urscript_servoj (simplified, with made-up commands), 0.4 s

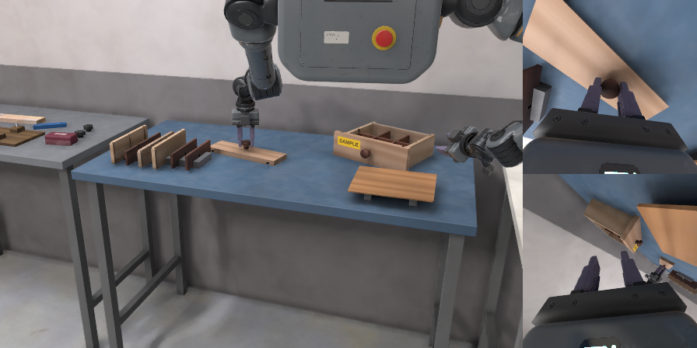R joints -8 72 -69 120 51 -3 -3, 356 -281 152, 90 33 -29, -44 59 -68, 40. L joints 41 0 17 43 58 -77 119, 584 372 47, 0 0 -100, 15 -99 0, 32. Torso joints 615. Base. Camera -1215 -5 654, 91 16 -37, 17 -98 -1
right: servoj([-0.1398, 1.2638, -1.2003, 2.0915, 0.8863, -0.0565, -0.0485])
right: rq_move(147)
left: servoj([0.7167, -0.0050, 0.2891, 0.7568, 1.0191, -1.3477, 2.0717])
left: rq_move(169)
set_torso([0.615])
set_base([0.000, 0.000, 0.0000])

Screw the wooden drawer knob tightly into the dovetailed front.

right: servoj([-0.1406, 1.2653, -1.2005, 2.0925, 0.8872, -0.0561, -0.0482])
left: servoj([0.6816, 0.0095, 0.2538, 0.7828, 0.9106, -1.3792, 1.9004])
left: rq_move(185)
set_base([0.000, 0.000, -0.0003])
